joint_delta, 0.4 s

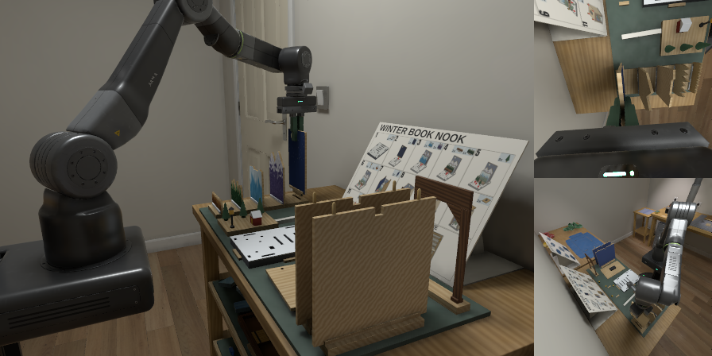R joints -28 48 53 0 78 119, 650 239 220, 0 0 -100, -100 2 0, 5. Torso joints 483. Base. Camera 143 -770 377, 36 90 -24, 92 -38 -3

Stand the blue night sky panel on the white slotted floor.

R563428619500454437495 B500500500
